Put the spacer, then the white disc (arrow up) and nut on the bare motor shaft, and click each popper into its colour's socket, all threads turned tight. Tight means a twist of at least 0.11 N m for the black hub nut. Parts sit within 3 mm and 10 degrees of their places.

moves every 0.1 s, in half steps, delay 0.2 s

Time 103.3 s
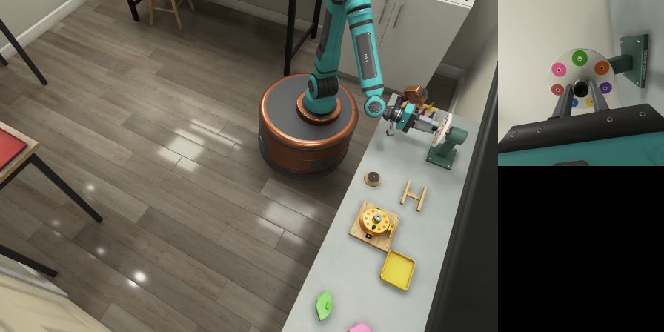C558 R671754445587500451487596477031

R500498503363500575500
R498496503365502574500
R498496503371502571500
R498496503405502552500
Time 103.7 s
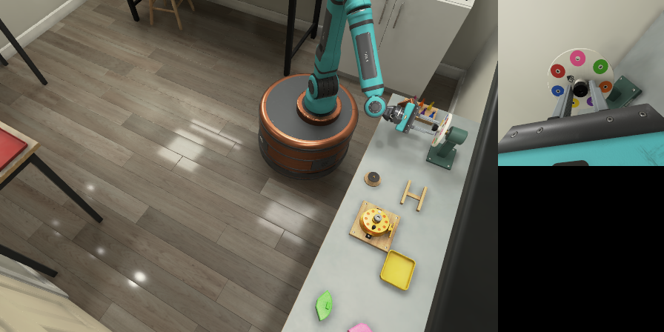C558 R671754445587500451459554426031

hold
R500498503
R500498503495500503500
hold
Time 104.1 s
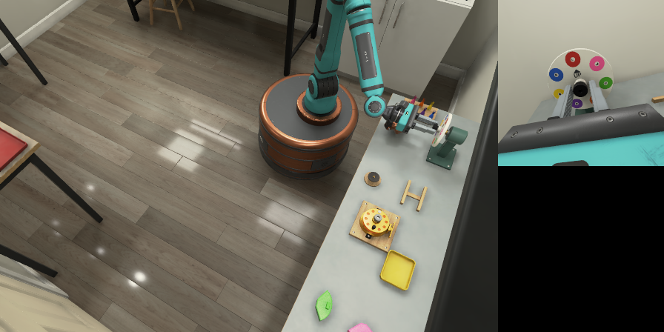C558 R670754445587499451451500413031

hold
R499496502540500478488
R499496502582500455500
R499496502616500434500
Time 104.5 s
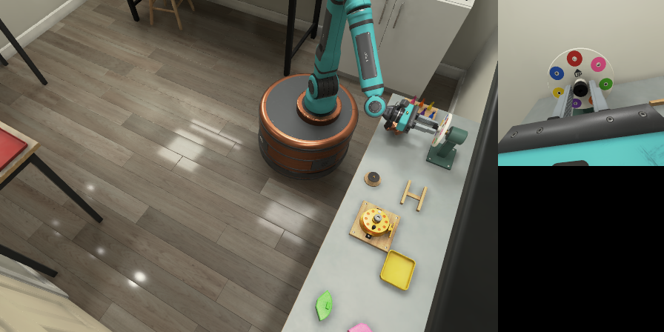C558 R671754445587500451451501413025

R499496502630500427500
R499496502634500425494
R499496502635500424500
R499496502635500424500
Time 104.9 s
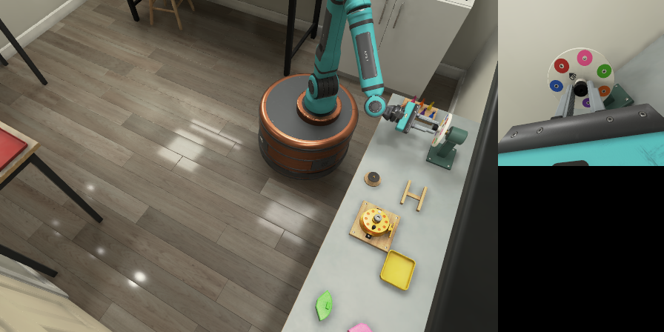C558 R671754445587500451464568437024

R499496502635500424500
R499496502635498424500
R500496500630498427500
R499496502607500440500
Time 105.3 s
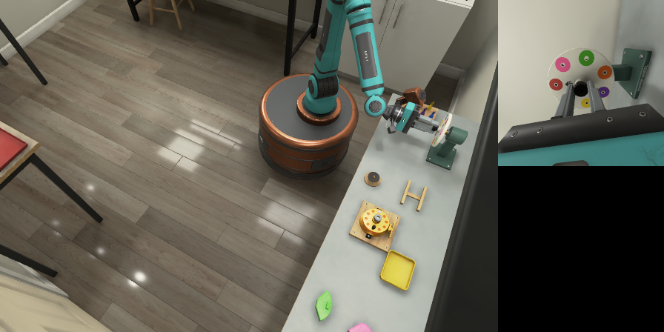C558 R671754445587500450501600502024

R499496502580500454500
R499498502560500466500
R499498502550500473500
R499498502546500475500
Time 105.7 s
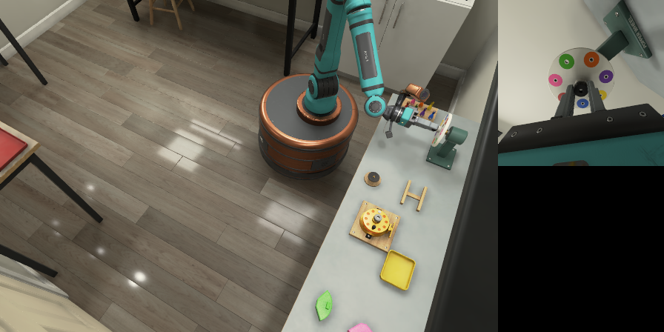C558 R671754445587500451530580552024

R499498502547500473500
R500498500568500462500
R500498500595500448500
R500498500618500435500
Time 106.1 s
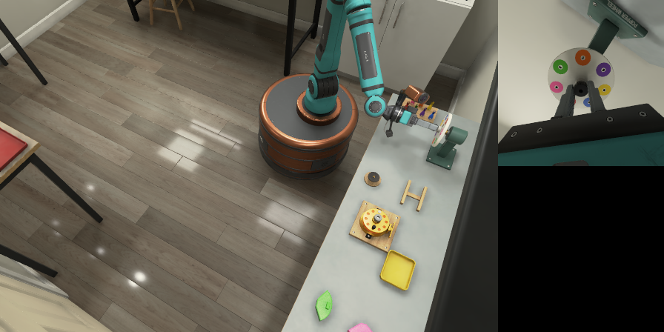C558 R671754445587500451541555573024

R500498500629500429500
R500498500634500425500
R500498500634500425500
R500498500637500425500
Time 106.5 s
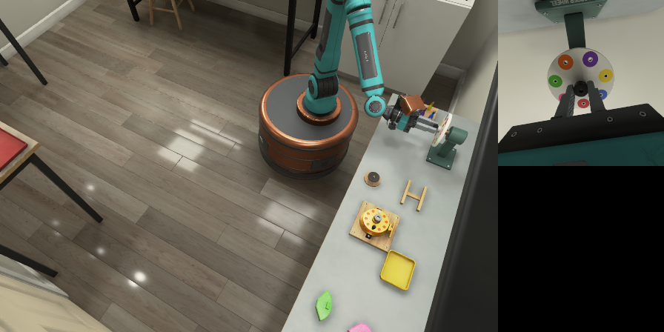C558 R671754445587500451548480585024

R500498500635500424500
R500498500637500425500
R500496500633498427500
R500496500610498439500
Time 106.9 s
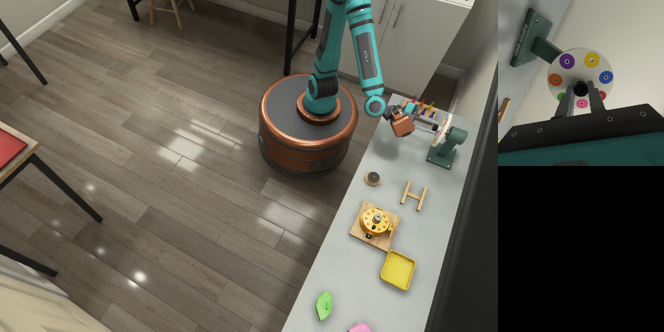C558 R671754445587500450525414544024

R500496500583500454500
R500496500560500466500
R500496500550500473500
R500496500546500475500
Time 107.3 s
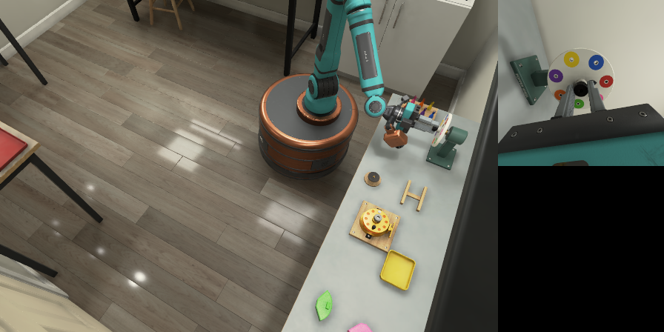C558 R671754445587500451502400503024

R500496500542500477510
R500496500500500500507
R500496500446500529500
R499498502400500555500
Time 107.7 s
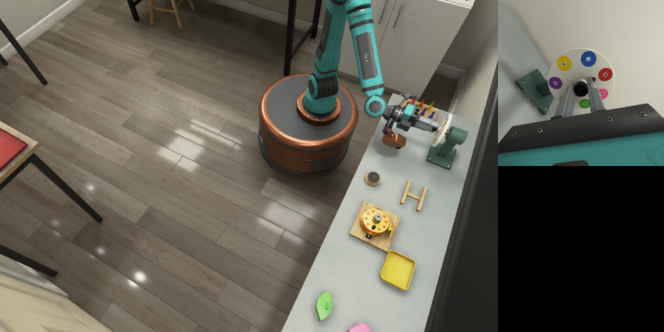C558 R671754445587500451489402482031

R498498503375500570500
R498498503367502573500
R499498504365502574500
R500498503365500574500
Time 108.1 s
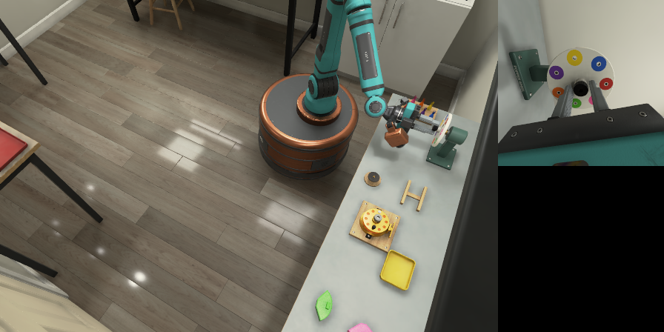C558 R671754445587500451526415546031

R500498503363500575500
R499498502363500575500
R499496502363500575500
R499496502365500574500
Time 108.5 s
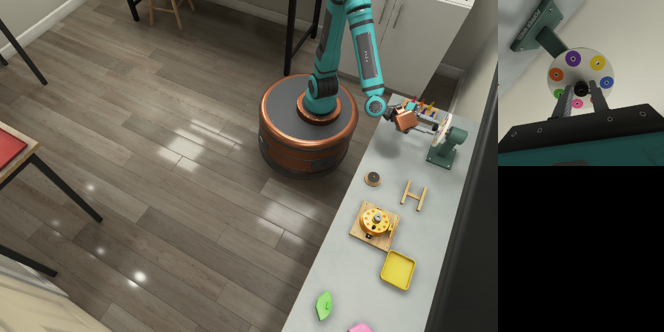C558 R671754445587500451547472583031

R499496502365500574500
R500498503365500574500
R500498503363500575500
R500498503363500575500
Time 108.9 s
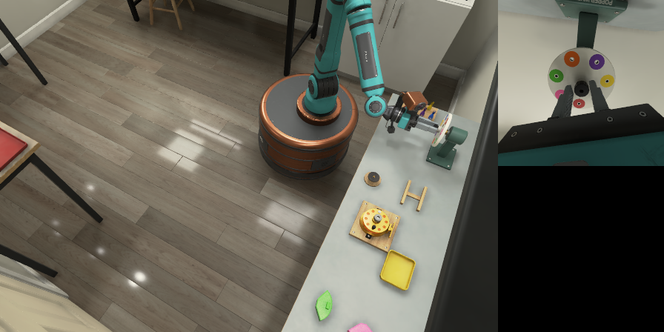C558 R671754445587499451540561569031

R498498503363500575500
R498498503365500576500
R498498503365500576500
R500496503365500576500
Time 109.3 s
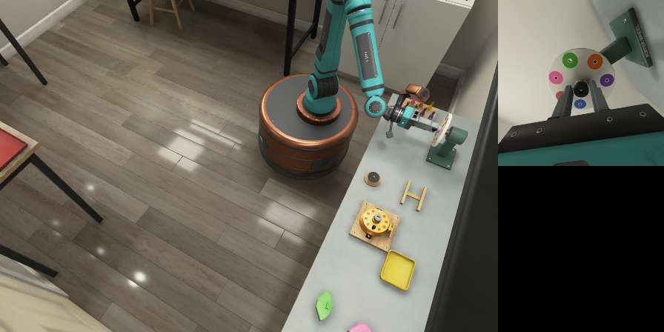C558 R671755445587499451510598516031

R500496503363500575500
R499496502365500574500
R499496502365500574500
R499498502366502575500
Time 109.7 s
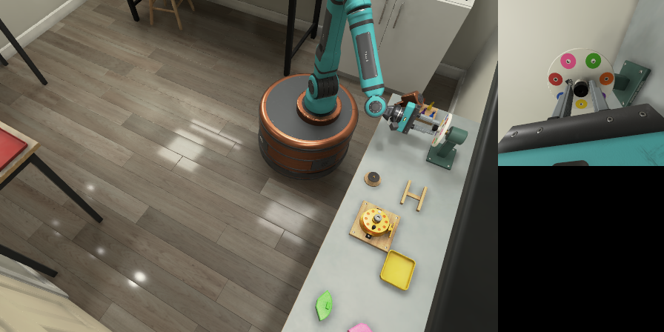C558 R671754445587499451467573440031

R500498503367502573500
R500498503397502559500
R500496503436500536500
R499496502
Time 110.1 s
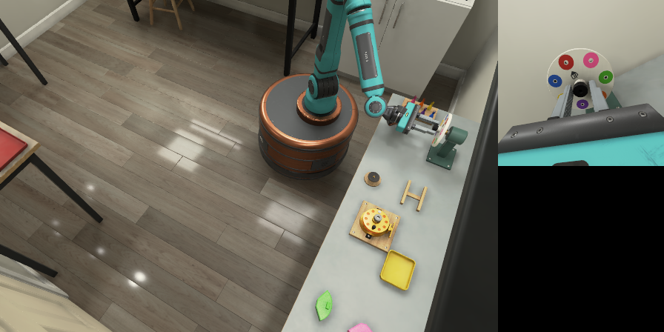C558 R671754445587499451451512414031

hold
hold
hold
R499498504542500477488
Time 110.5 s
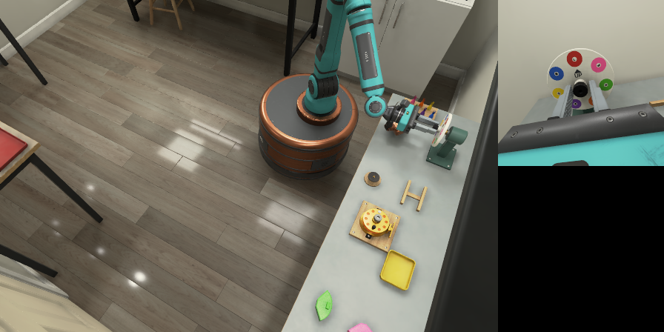C558 R671754445587500451451498413031

R499498504582500455500
R500498503618500435500
R499496502630500427500
R499496502634500425500
R499496502634500425500
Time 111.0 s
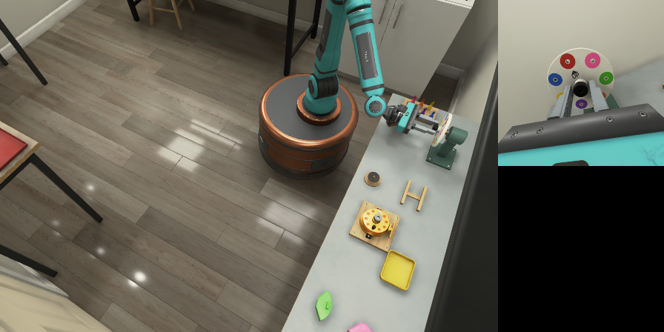C558 R671754445587500451455543422024

R499496502634500425500
R499496502634500425494
R499496502635500424500
R499496502635500424500
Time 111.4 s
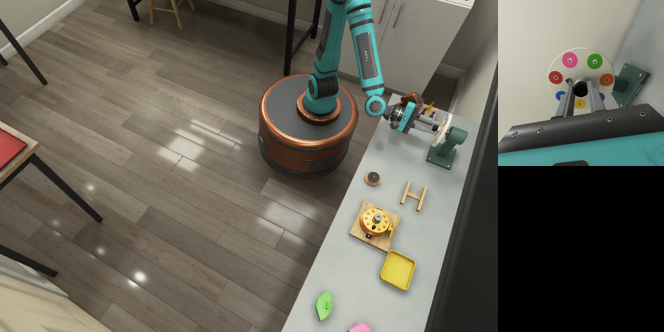C558 R671754445587500451485596475024

R499496502635500424500
R499496502635500424500
R499496502635500424500
R500496500635500424500
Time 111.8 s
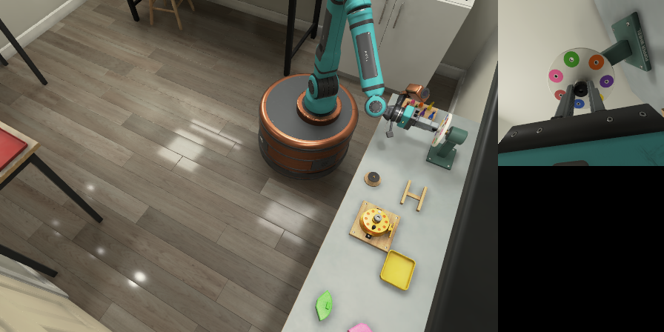C558 R671754445587500451530580552024

R500496500635500424500
R500496500634500425500
R500496500634500425500
R500496500634500425500
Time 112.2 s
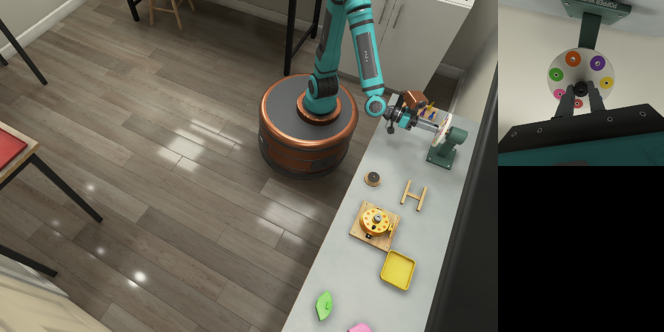C558 R671754445587500451549509587024

R500496500635500424500
R500496500635500424500
R500496500635498424500
R500496500635498424500
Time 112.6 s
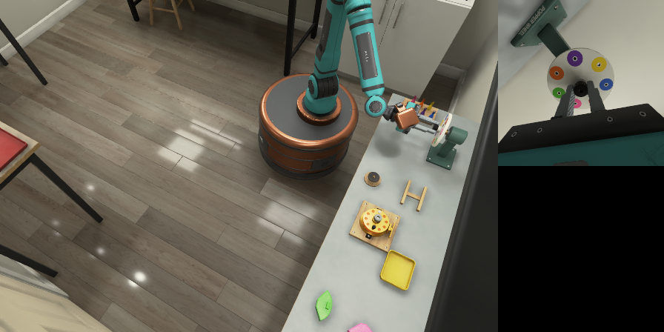C558 R671754445587500450540441570024

R500496500635498424500
R500496500623500432510
R500496500555500470507
R499498502476500514500
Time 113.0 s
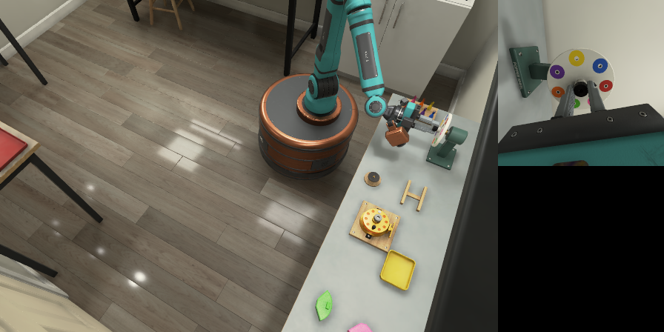C558 R671754445587500451500400501030

R498498503408500552500
R498498503377500568500
R499498502367500573500
R500498503365500574500
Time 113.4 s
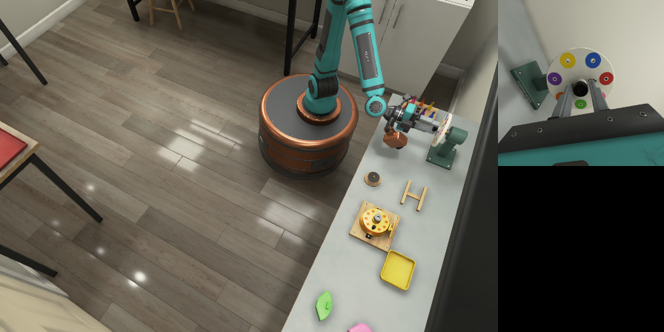C558 R671754445587500451509402516031

R500498503363500575500
R500498503363500575500
R499496502363500575500
R499496502365500574500
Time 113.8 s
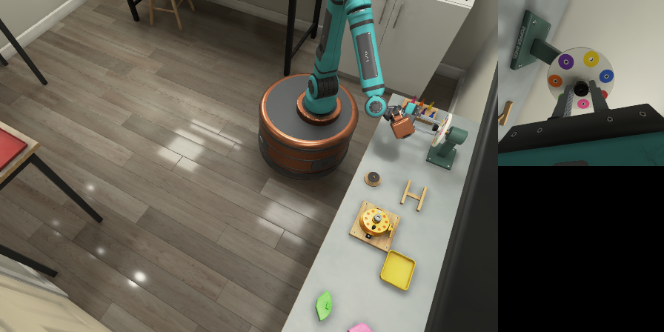C558 R671754445587500451544456578031

R499496502365500574500
R499498502365500574500
R500498503363500575500
R500498503363500575500
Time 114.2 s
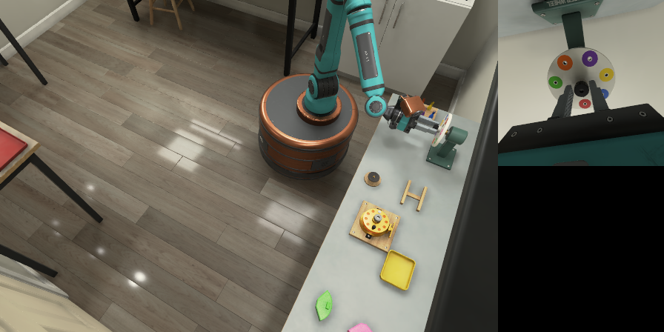C558 R671754445587500450546537581031

R499498504363500575500
R498498503363500575500
R498498503365500576500
R499496502365500576500
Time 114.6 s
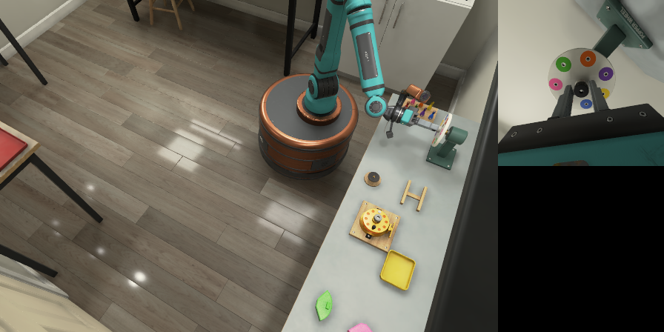C558 R671754445587499450518594530031

R500496503366500575500
R500496503365500574500
R499498502365500574500
R499498502363500575500
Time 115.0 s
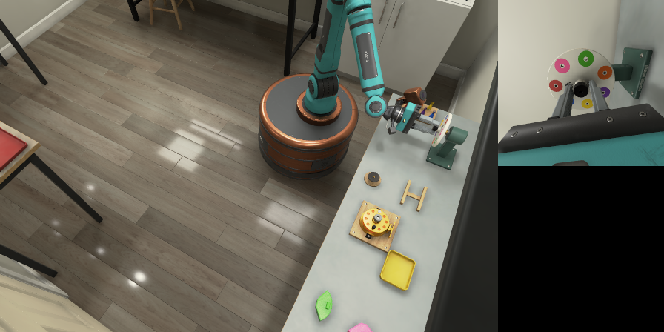C558 R671754445587500451482593468031

R499498502365502576500
R500496503371502571500
R500496503405502552500
R500496503444500532500
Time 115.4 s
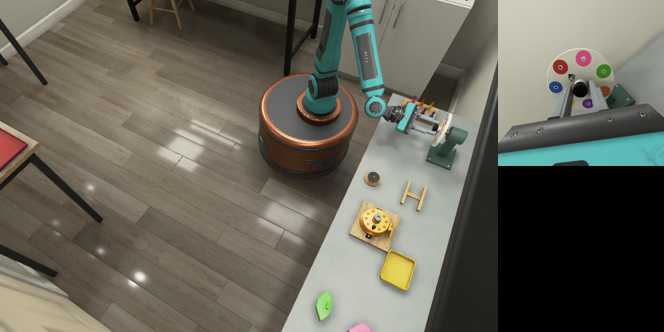C558 R671754445587499451452526416031

hold
hold
R498498503
hold
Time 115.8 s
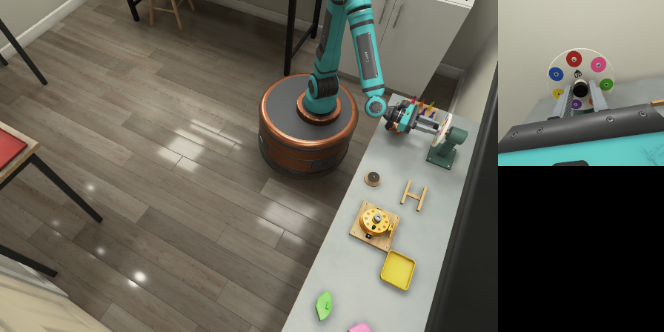C558 R671754445587500451451498413031

R498498503523500487488
R499496502561500465500
R499496502599500443500
R499496502623500432500
